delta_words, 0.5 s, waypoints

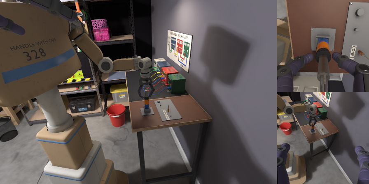R -169 -3 260, 41 55 73, 90 -11 -42, 126, tips 0 -74 146, 0 74 147. L 22 497 846, 0 100 0, 98 0 20, 36, tips 0 26 146, 0 -26 147. Base. Camera 1468, -3 48 88, 100 7 0

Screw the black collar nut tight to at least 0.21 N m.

R right 0 tipaway 0 L right 1 down 1 tipaway 0 close 25t500485496i500518495 B500500500
